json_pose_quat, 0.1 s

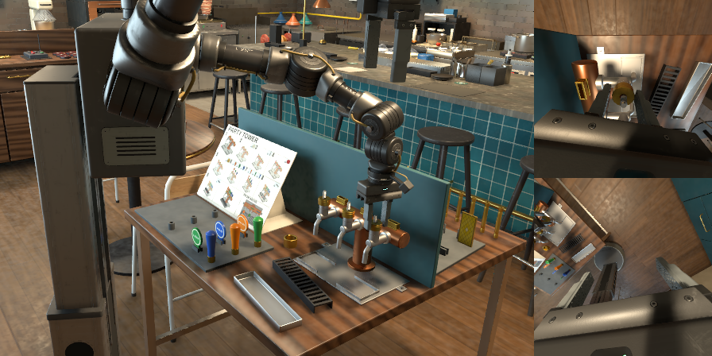R 436 -341 690, 0 0 -100, 0 -100 0, 110. L 624 93 207, 0 0 -100, -97 -26 0, 42. Base. Camera 140 -1113 817, 14 92 -36, 99 -15 2
{"right": {"position": [0.436, -0.341, 0.690], "rotation": [0.000, -1.000, 0.000, 0.000], "gripper": 0.110}, "left": {"position": [0.624, 0.093, 0.207], "rotation": [0.001, 0.793, -0.610, 0.002], "gripper": 0.042}, "base": [0.000, 0.000, 0.000]}

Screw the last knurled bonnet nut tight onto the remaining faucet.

{"right": {"position": [0.436, -0.340, 0.690]}, "left": {"position": [0.624, 0.094, 0.207], "rotation": [0.000, 0.930, -0.367, 0.002]}}
